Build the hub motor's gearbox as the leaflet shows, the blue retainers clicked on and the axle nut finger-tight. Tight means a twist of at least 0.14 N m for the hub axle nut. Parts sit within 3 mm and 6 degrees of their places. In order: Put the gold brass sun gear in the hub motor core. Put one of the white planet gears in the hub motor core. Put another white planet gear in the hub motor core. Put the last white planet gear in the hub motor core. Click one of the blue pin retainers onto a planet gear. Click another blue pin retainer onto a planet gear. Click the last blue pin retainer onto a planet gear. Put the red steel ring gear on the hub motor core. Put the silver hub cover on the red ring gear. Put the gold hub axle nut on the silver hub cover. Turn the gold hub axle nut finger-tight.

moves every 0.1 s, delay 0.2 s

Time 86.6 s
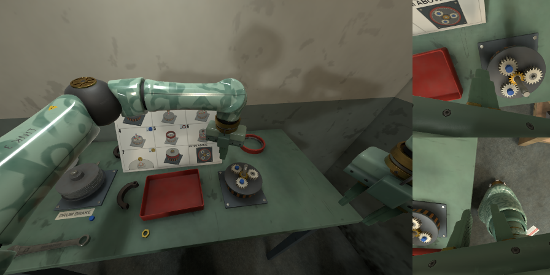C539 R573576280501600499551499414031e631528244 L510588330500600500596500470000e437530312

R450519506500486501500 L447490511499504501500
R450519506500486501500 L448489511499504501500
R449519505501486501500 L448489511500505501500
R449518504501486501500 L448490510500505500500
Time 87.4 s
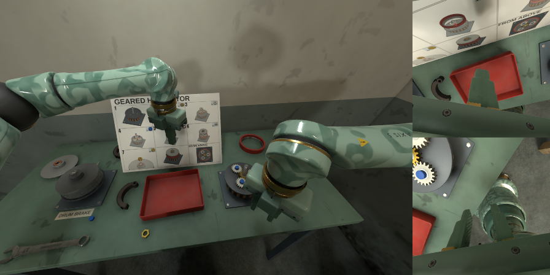C539 R531593285501600499581499442031e599533282 L466580340501600501591500459000e402529302

R452517504500486501500 L451490510500504500500
R460515503500487501500 L459491508500504501500
R471511503501490501500 L471494506500503501500
R485506502501494501500 L485496503500502501500
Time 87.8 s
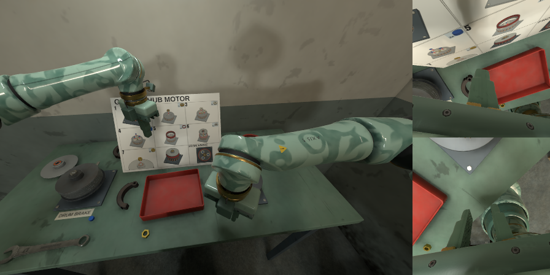C539 R511600287501600499591499459031e580537290 L445575344501600500588499453000e392531295

hold
hold
L501500499
hold
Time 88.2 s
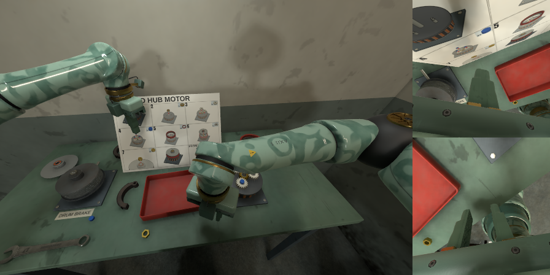C539 R505603288500600500594500466031e576538291 L439574346500600500587500451000e390531294

hold
B501503504
B503512514
R498500500 B505524530
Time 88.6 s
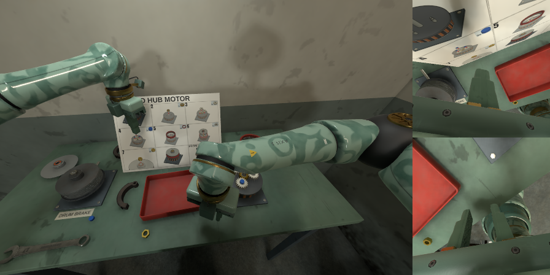C539 R505603288500600500594500466031e576538291 L439574346500600500587500451000e390531294

B506536545
B508546558
B509553566
B509556571
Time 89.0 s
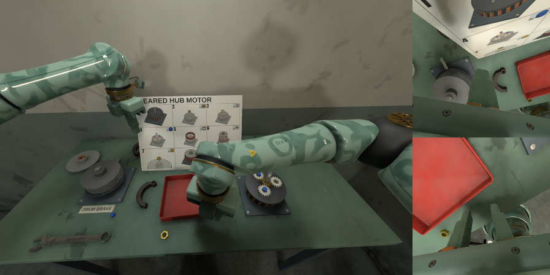C539 R505603288500600500594500466031e576538291 L439574346500600500587500451000e390531294

B509557572
B509555568
B508549561
R501499499 B507540550
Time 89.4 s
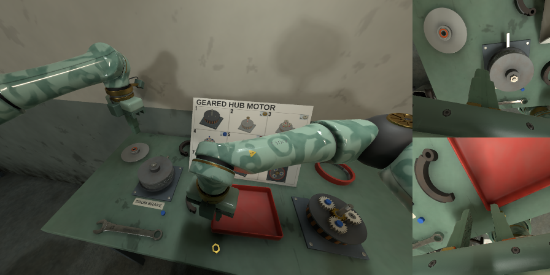C539 R505603288500600500594500466031e576538291 L439574346500600500587500451000e390531293

B505529537
B503517521
hold
hold
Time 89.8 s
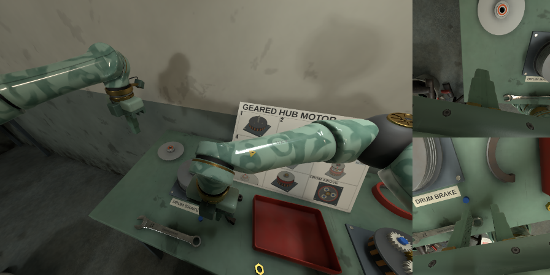C539 R505603288500600500594500466031e577538291 L440575346500600500587500451000e391531293

hold
hold
hold
R493512502
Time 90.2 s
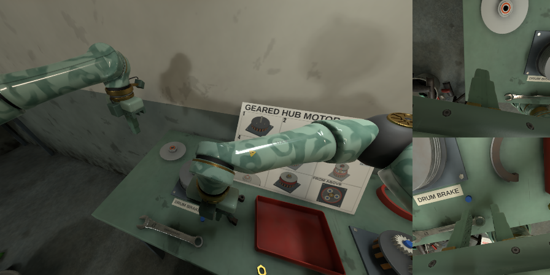C539 R505603288500600500594500466031e576538291 L439574346500600500587500451000e390531294

R488525505
R485532506
R486531506
R492523503
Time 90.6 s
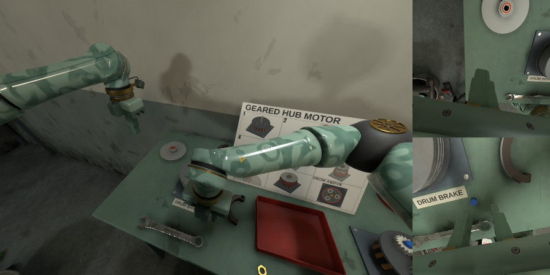C539 R500611290500600500594500466031e571543292 L439574346500600500587500451000e390531294

R497514501
R500509499
R500507500
R500506500
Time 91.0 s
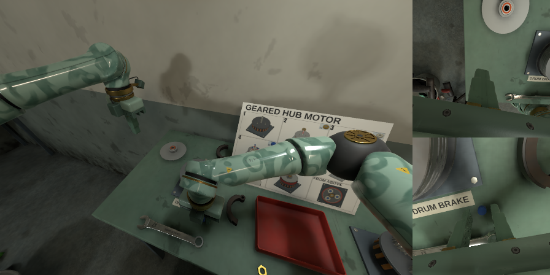C539 R498619291500600500594500466031e568548292 L439574346500600500587500451000e390531294

R500505500
R500504499
hold
hold
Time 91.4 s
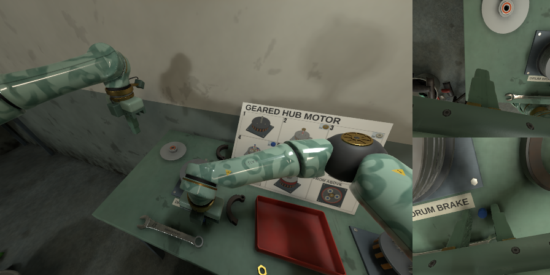C539 R498620292500600500594500466031e568548292 L439574346500600500587500451000e390531294

R501501500
R501498500
R501497500
hold
hold
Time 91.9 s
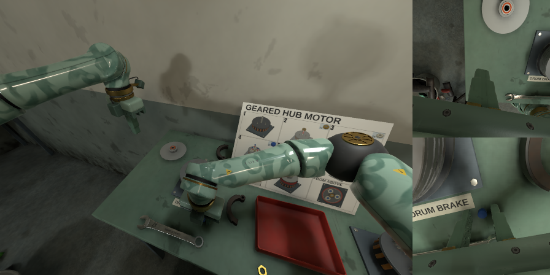C539 R499620291500600500594500466031e569548292 L439574346500600500587500451000e390531294

hold
R500499500500500500469
hold
hold
hold
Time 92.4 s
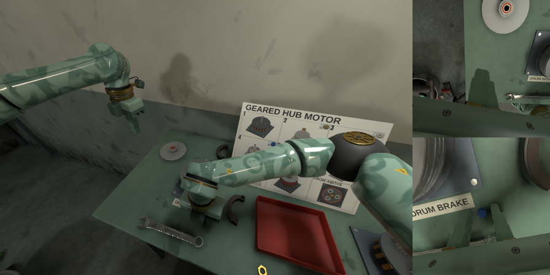C539 R499620292500600500594500466013e569548292 L439574346500600500587500451000e390531294

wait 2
R501489499500501500500
R503477499500503500500
R515469498500507500500
R529467496500509499500e531483495
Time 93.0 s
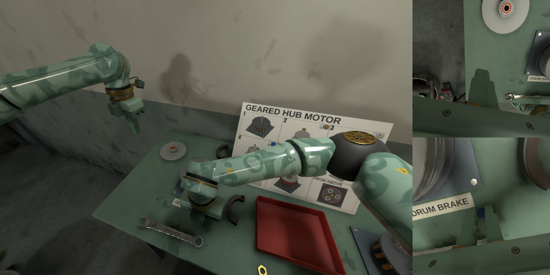C539 R499616291500600500594500465013e570545292 L439574346500600500587500451000e390531294

R541474495500510500500
R548484494500510500500
R552489493499510499500
R552489493499510499500
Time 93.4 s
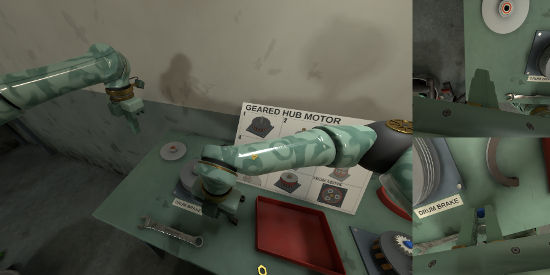C539 R512605290499600501588501453013e586539288 L439574346500600500587500451000e390531294

R552489493499510499500
R552489494500510499500
R553490493500510499500
R553490493499510499500
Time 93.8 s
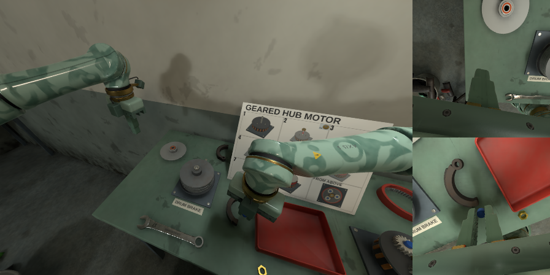C539 R534600287500600500580500440013e607535277 L439574346500600500587500451000e390531294

R552490492499510499500
R552489492500510499500
R552489490500510499500
R552489489499510499500
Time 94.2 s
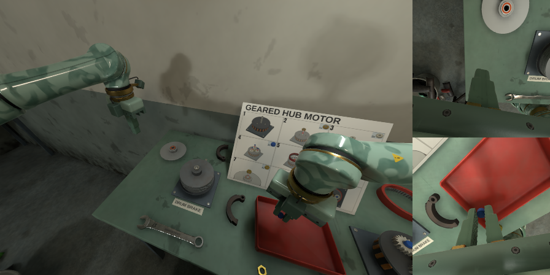C539 R556596284500600500571500429013e625533257 L439574346500600500587500451000e390531294

R551490488499510499500
R551490487500510499500
R551489486500510499500
R551489484499510499500
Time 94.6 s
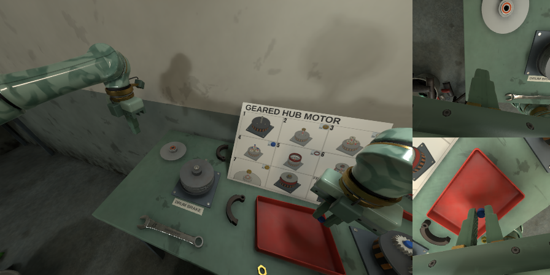C539 R577591280499600500560500420013e636534233 L439574346500600500587500451000e390531294

R551489483499510499500
R550489482500510499500
R549489481500510499500
R549490480499510499500
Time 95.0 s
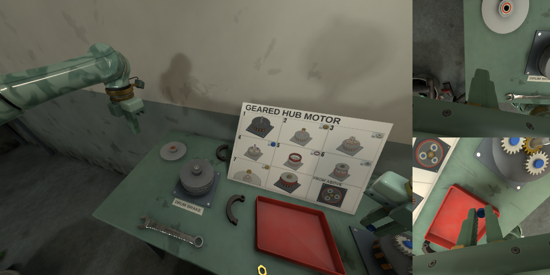C539 R598586273499600500548501412013e638539211 L439574346500600500587500451000e390531294

R549490479499510499500
R549492479499510499500
R547500480499510499500e492510474
R542510482499510499500e493509478
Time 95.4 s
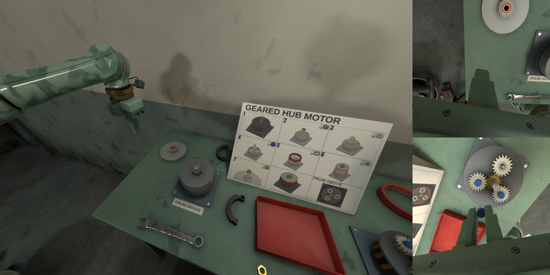C539 R619582265499600501534501406013e636544195 L439574346500600500587500451000e390531294

R528519488499509499500e494508484
R513523494500508499500e496506491
R504517498e497506495
R500508499
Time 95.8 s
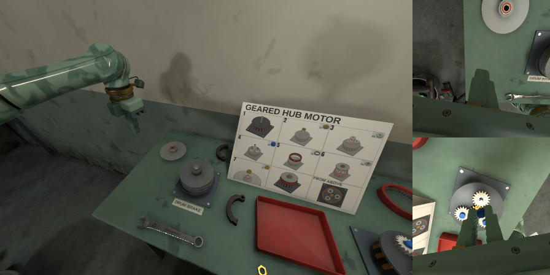C539 R633587259500600500521500402013e633548188 L439574346500600500587500451000e390531294

R500502499
hold
hold
hold
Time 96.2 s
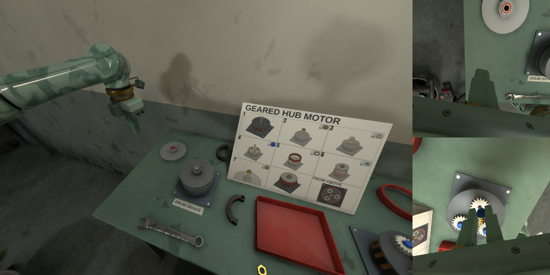C539 R633591259500600500519500402013e633549188 L439575346500600500587500451000e390531294

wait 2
R495509501
R490517502500500501500
R491519502
R496516501
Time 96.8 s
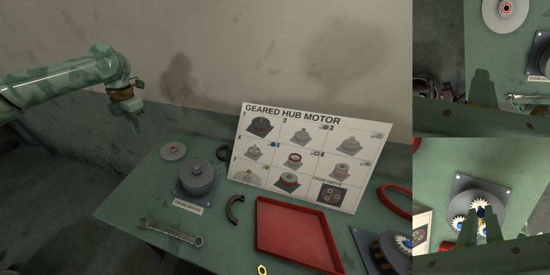C539 R632593259500600500519500402013e633549188 L439575346500600500587500451000e390531294

R499512500
R500509500
hold
R500501499
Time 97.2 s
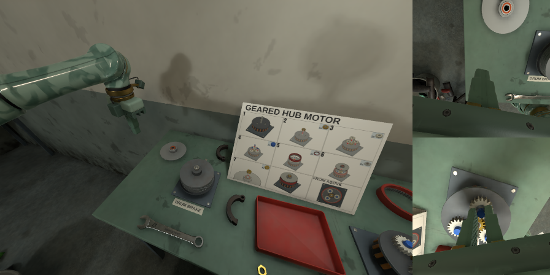C539 R630600260499600500519500402013e633550188 L439575346500600500587500451000e390531294

hold
hold
R500506499
R500510499
R500510499
